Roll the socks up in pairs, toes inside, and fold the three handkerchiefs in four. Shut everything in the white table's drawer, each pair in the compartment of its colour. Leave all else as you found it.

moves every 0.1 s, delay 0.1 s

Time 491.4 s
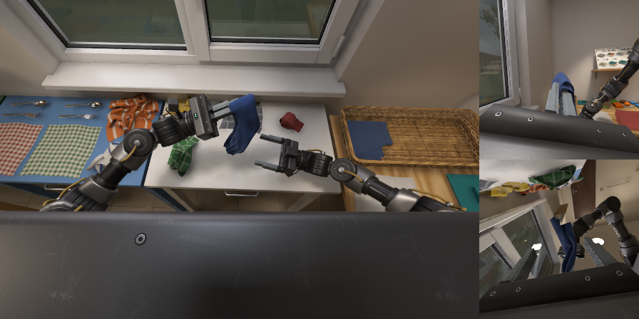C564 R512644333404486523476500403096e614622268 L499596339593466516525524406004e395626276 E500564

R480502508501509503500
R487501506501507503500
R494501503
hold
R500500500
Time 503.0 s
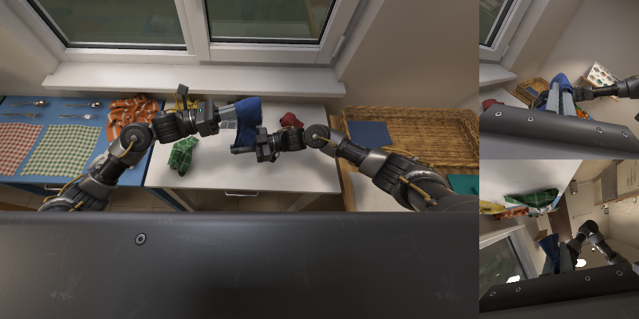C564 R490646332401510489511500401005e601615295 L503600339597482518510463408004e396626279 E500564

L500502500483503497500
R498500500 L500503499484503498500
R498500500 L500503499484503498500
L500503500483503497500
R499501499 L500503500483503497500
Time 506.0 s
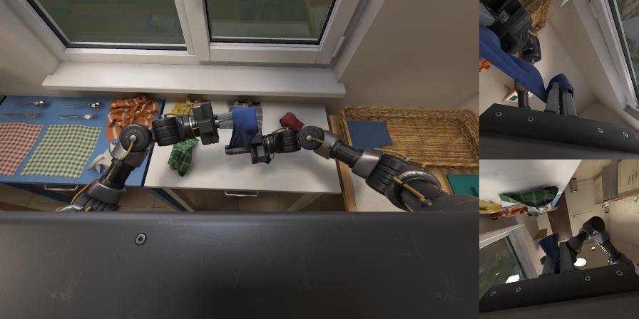C564 R486647332401509489511500401005e597616296 L501609339598490518481427566004e402630274 E500564

R499499500 L499501500483501498500
R498499499 L499501500483501497500
L499502500483502497500
R499500500500499501500 L500503500483502498500
R499500500 L500502500483502498500
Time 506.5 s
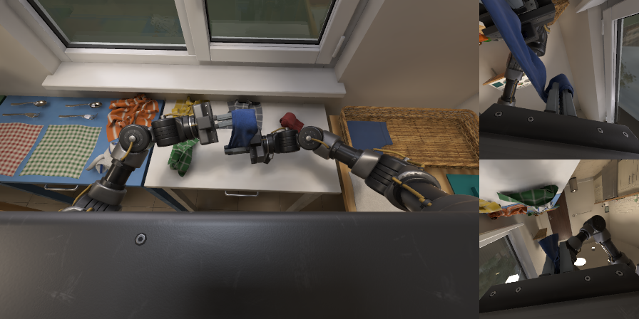C564 R485646332401508489511500401005e597617296 L501610339598492518480452586004e403631274 E500564

L500501500484501498500
L500501500487501498500
L500500499491501499500
hold
hold
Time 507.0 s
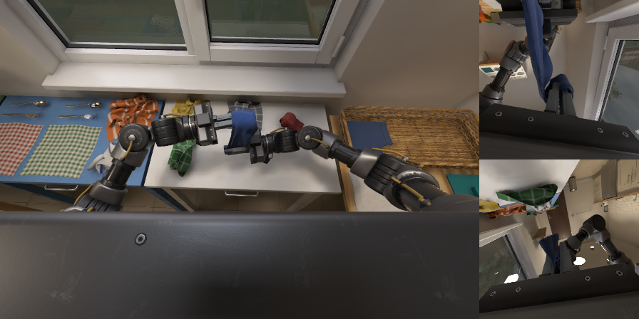C564 R485646332401507489511500401005e596617296 L501611339598493518481474595004e403631274 E500564

hold
L500500500495500499500
R500500499 L500501500490500498500e505503498
R499500499 L500501500487500498500
R499500499499500501500 L500501500484501498500
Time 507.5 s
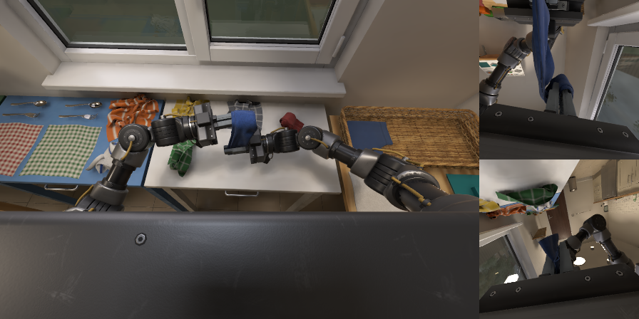C564 R485646331401507489511500401005e596617296 L501611339598493518481483597004e404631273 E500564

L499502500483501498500
L499502501483501498500
R499500500500501500500 L499502501483501498500
L499502500482501498500
L499502500482501497500
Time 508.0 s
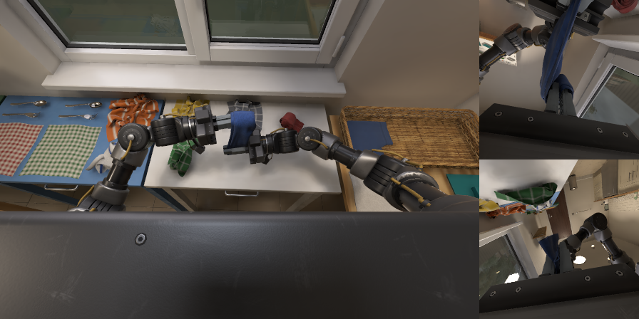C564 R484646331401506489511500401005e596617295 L500613339598496518483514598004e405632273 E500564

L499502500483500497500
R499500500500500501500 L499502500483500498500
L500502500482501498500
L500502500483501498500
L499502500483501498500
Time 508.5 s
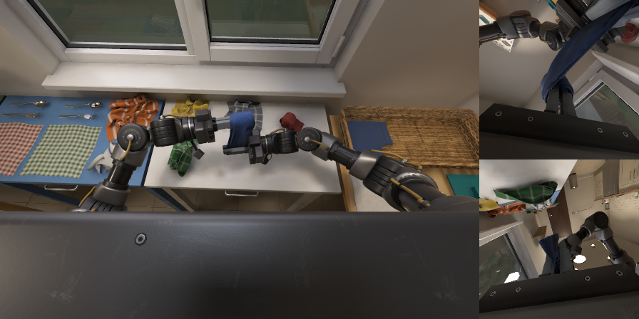C564 R484645331401505490510500401005e596618295 L500614339598498518485545588004e406632273 E500564

R500501499 L499502500483500498500
R499501499 L499502500483500498500
L499502499482500498500
R499501500500500501500 L498502500482500498500
L498502500483499498500
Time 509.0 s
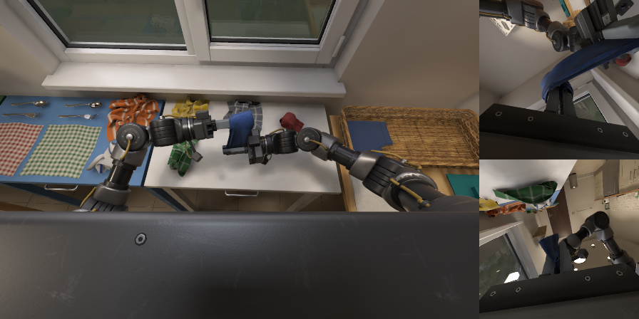C564 R484645331401505490510500401005e596618295 L499616339598500518487571569004e407632272 E500564

L499502500483500499500
L499503500482500498500
R499502500 L499503500482500498500e505501500
L499503500483500498500
L499503500483500499500
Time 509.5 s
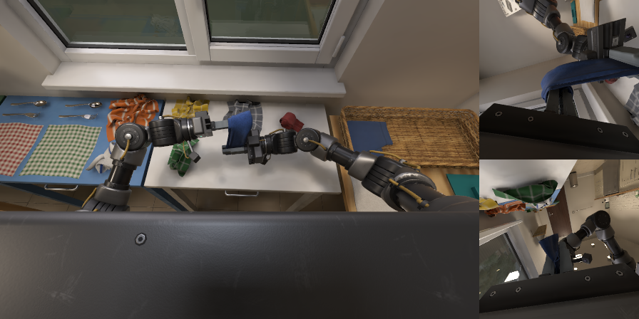C564 R483645331401504490510500401005e595618295 L498618339598503518489589543004e408633272 E500564

R499502500502500501500 L499504500484499499500
R499502501505499501500 L499504500485499499500
R499503503510499501500 L499505500486499500500
R499504507515499501500 L499507500488499500500
R498505511517499501500 L499508500489499500500
